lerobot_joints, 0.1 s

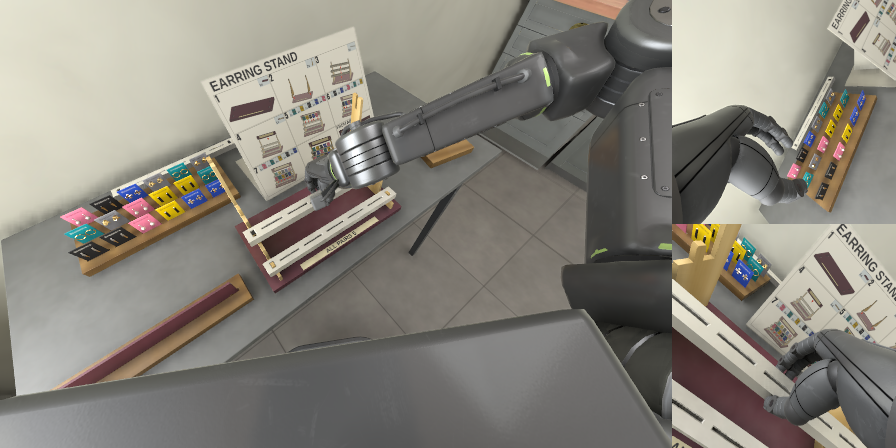R joints 109 33 -117 129 51 -56 84, 431 -23 894, 0 1 -100, 88 48 1, 21, tips 13 22 104, 20 56 105, 5 56 105, -8 33 49, -17 32 45. L joints 73 106 -40 126 99 -80 25, 358 401 1096, 0 0 -100, -100 0 0, 36, tips 13 -15 104, 20 -63 105, 5 -64 105, -9 -34 55, -18 -33 50. Torso joints 644. Base. Camera 119 -8 1298, 51 -7 -86, -14 -99 0
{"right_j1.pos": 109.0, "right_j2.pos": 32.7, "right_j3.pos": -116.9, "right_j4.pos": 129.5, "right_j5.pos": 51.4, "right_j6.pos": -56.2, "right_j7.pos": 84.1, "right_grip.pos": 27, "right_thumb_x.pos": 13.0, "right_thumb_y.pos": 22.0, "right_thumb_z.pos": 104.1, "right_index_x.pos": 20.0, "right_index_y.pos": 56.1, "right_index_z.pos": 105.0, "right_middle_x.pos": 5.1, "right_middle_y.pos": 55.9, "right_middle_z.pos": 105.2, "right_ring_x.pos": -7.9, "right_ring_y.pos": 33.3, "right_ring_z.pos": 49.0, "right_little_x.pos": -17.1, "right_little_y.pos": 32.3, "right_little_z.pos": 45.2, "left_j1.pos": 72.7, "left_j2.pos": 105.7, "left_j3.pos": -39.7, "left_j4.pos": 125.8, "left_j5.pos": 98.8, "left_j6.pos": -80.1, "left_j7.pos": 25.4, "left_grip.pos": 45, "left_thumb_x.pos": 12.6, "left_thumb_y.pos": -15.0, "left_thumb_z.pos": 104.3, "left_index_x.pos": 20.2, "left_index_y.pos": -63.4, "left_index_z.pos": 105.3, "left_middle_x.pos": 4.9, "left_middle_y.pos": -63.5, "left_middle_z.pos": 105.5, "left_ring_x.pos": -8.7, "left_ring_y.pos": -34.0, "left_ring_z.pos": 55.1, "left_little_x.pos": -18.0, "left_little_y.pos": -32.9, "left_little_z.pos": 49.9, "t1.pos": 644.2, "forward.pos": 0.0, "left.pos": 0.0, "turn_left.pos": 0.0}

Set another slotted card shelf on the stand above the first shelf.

{"right_j1.pos": 108.2, "right_j2.pos": 32.6, "right_j3.pos": -117.1, "right_j4.pos": 129.4, "right_j5.pos": 50.3, "right_j6.pos": -56.3, "right_j7.pos": 84.5, "right_grip.pos": 9, "right_thumb_x.pos": 15.8, "right_thumb_y.pos": 52.7, "right_thumb_z.pos": 91.2, "right_index_x.pos": 18.0, "right_index_y.pos": 40.9, "right_index_z.pos": 100.0, "right_middle_x.pos": 4.4, "right_middle_y.pos": 39.8, "right_middle_z.pos": 98.2, "right_ring_x.pos": -8.0, "right_ring_y.pos": 33.3, "right_ring_z.pos": 48.7, "right_little_x.pos": -16.7, "right_little_y.pos": 32.3, "right_little_z.pos": 45.5, "left_j1.pos": 72.7, "left_j2.pos": 105.7, "left_j3.pos": -39.7, "left_j4.pos": 125.8, "left_j5.pos": 98.8, "left_j6.pos": -80.1, "left_j7.pos": 25.4, "left_grip.pos": 45, "left_thumb_x.pos": 12.6, "left_thumb_y.pos": -14.6, "left_thumb_z.pos": 104.4, "left_index_x.pos": 20.7, "left_index_y.pos": -63.5, "left_index_z.pos": 105.3, "left_middle_x.pos": 4.9, "left_middle_y.pos": -63.5, "left_middle_z.pos": 105.5, "left_ring_x.pos": -8.3, "left_ring_y.pos": -33.6, "left_ring_z.pos": 54.8, "left_little_x.pos": -17.7, "left_little_y.pos": -32.5, "left_little_z.pos": 49.5, "t1.pos": 644.2, "forward.pos": 0.1, "left.pos": 0.0, "turn_left.pos": 0.0}
